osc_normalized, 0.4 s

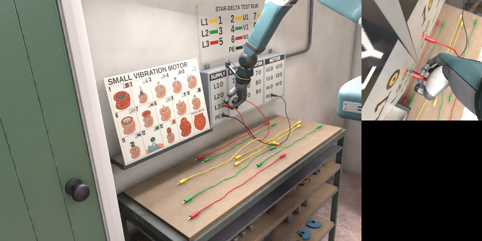R 649 50 1068, 41 58 -70, -4 -76 -65, 1, tips 18 35 106, 20 56 108, 7 45 62. Camera -183 1025 1472, 72 -61 -33, -66 -74 -9

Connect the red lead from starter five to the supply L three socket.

[0.000, 0.000, 0.000, 0.000, 0.000, 0.000, 0.99, 0.001, 0.006, -0.006, 0.003, -0.013, -0.007, 0.000, 0.000, 0.000]
